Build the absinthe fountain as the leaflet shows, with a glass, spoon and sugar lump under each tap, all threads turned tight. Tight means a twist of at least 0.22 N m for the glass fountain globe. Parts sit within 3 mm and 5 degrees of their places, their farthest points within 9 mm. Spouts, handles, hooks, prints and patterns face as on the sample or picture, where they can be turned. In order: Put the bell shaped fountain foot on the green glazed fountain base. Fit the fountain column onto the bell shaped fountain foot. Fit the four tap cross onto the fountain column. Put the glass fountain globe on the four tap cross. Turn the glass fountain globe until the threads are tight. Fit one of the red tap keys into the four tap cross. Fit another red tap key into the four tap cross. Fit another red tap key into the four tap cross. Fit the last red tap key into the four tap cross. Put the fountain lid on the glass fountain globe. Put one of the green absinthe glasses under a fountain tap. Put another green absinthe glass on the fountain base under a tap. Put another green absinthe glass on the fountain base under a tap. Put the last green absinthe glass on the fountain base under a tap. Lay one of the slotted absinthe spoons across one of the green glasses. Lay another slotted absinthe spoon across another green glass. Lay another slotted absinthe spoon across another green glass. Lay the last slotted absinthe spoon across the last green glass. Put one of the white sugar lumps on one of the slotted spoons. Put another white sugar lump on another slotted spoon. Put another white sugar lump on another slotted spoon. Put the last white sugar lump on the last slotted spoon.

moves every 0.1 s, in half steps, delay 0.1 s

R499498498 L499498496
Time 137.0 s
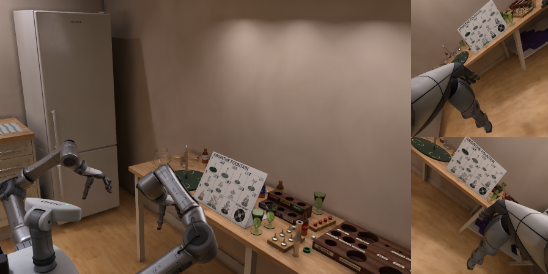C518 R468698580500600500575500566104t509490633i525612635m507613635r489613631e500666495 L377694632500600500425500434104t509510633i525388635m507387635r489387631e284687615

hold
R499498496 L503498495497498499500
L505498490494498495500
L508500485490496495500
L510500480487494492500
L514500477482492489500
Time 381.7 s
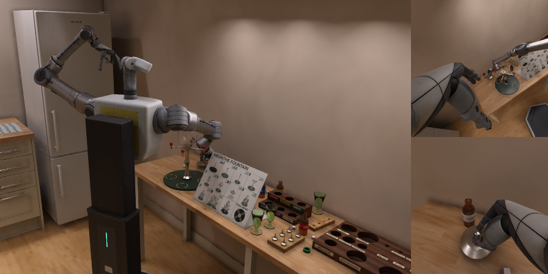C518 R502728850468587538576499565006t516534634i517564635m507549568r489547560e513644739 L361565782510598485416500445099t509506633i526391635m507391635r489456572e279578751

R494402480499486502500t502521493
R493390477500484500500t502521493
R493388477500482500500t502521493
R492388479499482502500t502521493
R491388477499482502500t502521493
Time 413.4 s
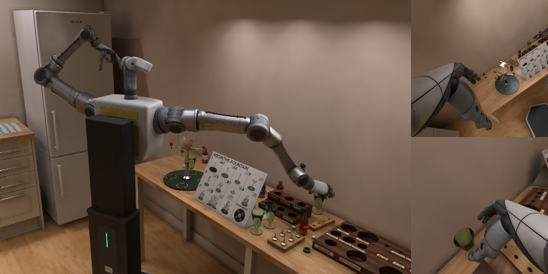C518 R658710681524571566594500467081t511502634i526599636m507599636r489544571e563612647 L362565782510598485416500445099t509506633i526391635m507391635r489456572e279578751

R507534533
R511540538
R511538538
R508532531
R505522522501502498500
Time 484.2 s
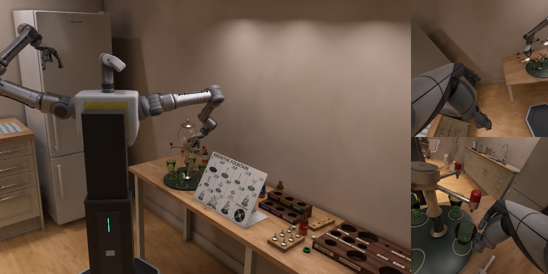C518 R483709822495595469402501518002t518538620i519563621m507549568r489546561e516601777 L278565780516598492457500410099t509506633i526391635m507391635r489456572e223578710

Rt500502501i500499502m500499510
Rt501505500i501495500
Rt501505500i500495500
Rt501505500i500495500
Rt501505500i500495500
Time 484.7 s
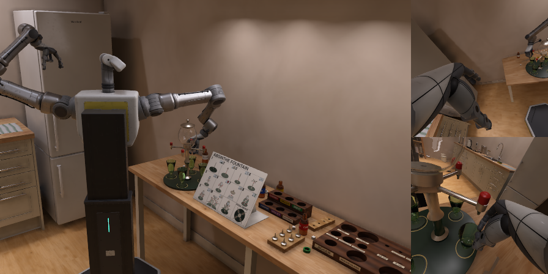C518 R483710819493595470402500521000t518542622i519560624m507547580r489544571e517600774 L278565780516598492457500410099t509506633i526391635m507391635r489456572e223578710

R499496497t501505500i501495500
R500482504t500503499i500497498m500500499r500500499
R497466512500498500500t500506497i501493496m500500497r500500497
R486458524500492500500t501504499i501496498m500500496r500500497
R471456538500484500500r500500497
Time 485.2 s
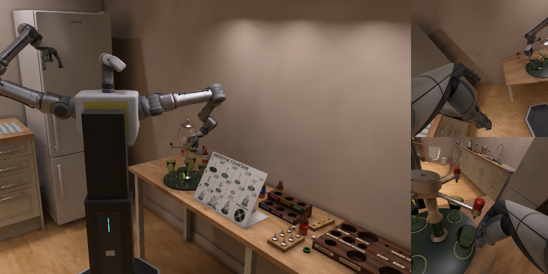C518 R483706821494595470402500520000t519545622i520557623m507547578r489544569e517598774 L278565780516598492457500410099t509506633i526391635m507391635r489456572e223578710

R451460552500474500500m500500497r500500497
R436468558500466500500t500503499m500500497r500501497
R431474548500462500500m500501498e458506568
R431480527500462500500i500497498
R432488497501462498500
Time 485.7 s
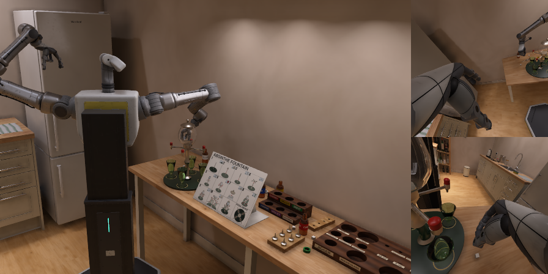C518 R466697835503595469401500488000t519545623i520557624m507547574r489545565e508599789 L278565780516598492457500410099t509506633i526391635m507391635r489456572e223578710

R435496472503462499500t500502498
R439502453502464501500
R445508443499468502500e486496515
R459508451500476500500
R474504466500484500500
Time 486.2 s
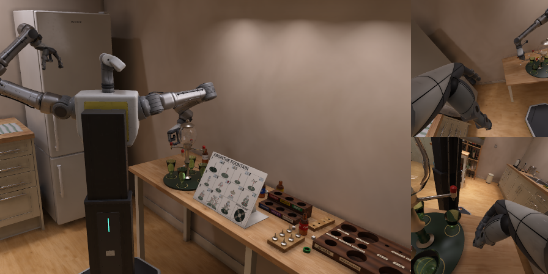C518 R452697825512595473409500460000t519544622i519557624m507548574r489545565e505599794 L278565779516598492457500410099t509506633i526391635m507391635r489456572e223578710

R488502481
Ri501498499
hold
Rt500502500
hold
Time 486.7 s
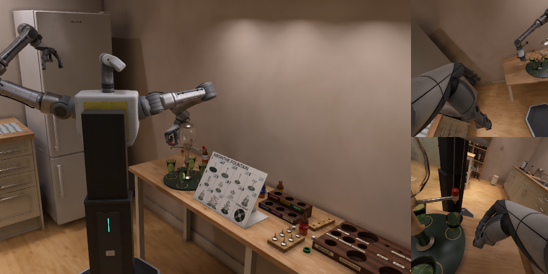C518 R450698822514595473411500455000t519544622i520557624m507548574r489545565e504599794 L278565780516598492457500410099t509506633i526391635m507391635r489456572e223578710

hold
B501500500
B508503500
B520509500
R496500502 B533514500
B540517500
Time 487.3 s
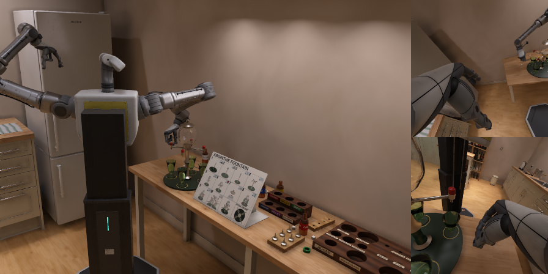C518 R446698829513596474410500455000t519544622i520557624m507548574r489545565e500599802 L275565785516599493457500410099t509506633i526391635m507391635r489456572e219577717

B541517500
B536515500
B525510500
B510504500
hold
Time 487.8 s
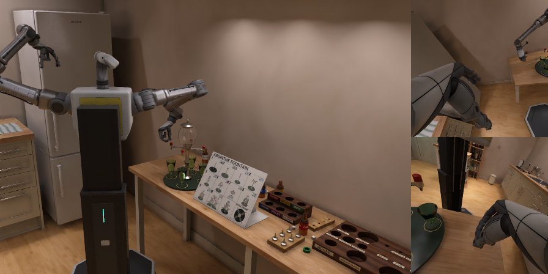C518 R436698846514595473411500455000t519544622i520557624m507548574r489545565e492599816 L263566804517598492457500410099t509506633i526391635m507391635r489456572e211578732

hold
hold
hold
hold
hold
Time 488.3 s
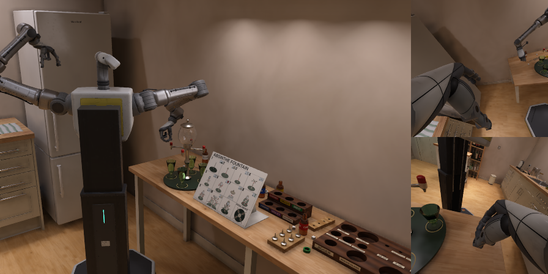C518 R437698844514595473410500455000t519544622i520557624m507548574r489545565e492599816 L266565802516598492457500410099t509506633i526391635m507391635r489456572e211578732

hold
hold
hold
R513508498500498500500t500501499
R529520498498494499500t499495500i499504500m500499501r500499501
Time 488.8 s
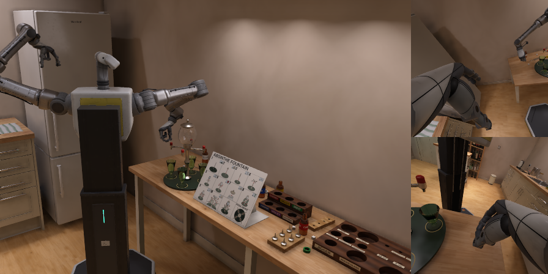C518 R438698844514595473411500455000t519544622i520557624m507548574r489545565e492599816 L265565801516598493457500410099t509506633i526391635m507391635r489456572e211578732

R549532496497488498500t497485500i498515500m500499504r500499504
R566542494496486495500t496479500i497522500m500499504r500499506
R579550491496484495500m500499504
R587554490496482495500m500501503e495532509
R588556491494480494500e490532513
